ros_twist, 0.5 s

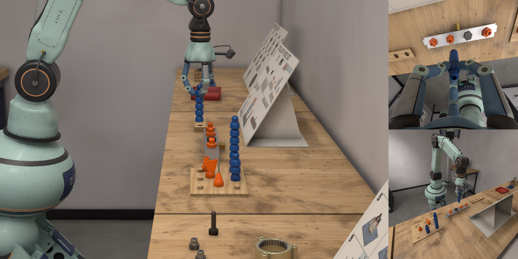R 434 34 1032, -1 0 -100, -65 -76 1, 17, tips 0 -15 145, 15 9 145, -15 9 146. Base. Camera 405 -1854 1410, 1 97 -25, 100 -1 0

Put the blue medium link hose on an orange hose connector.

twist: {linear: {x: 0.038, y: 0.120, z: -0.006}, angular: {x: 0.00, y: 0.01, z: 0.00}}
gripper: {position: 0.031}
thumb: {thumb_x: 0.000, thumb_y: 0.000, thumb_z: 0.000}
index: {index_x: 0.000, index_y: 0.000, index_z: 0.000}
middle: {middle_x: 0.000, middle_y: 0.000, middle_z: 0.000}
cmd_vel: {linear: {x: 0.000, y: 0.000}, angular: {z: 0.000}}
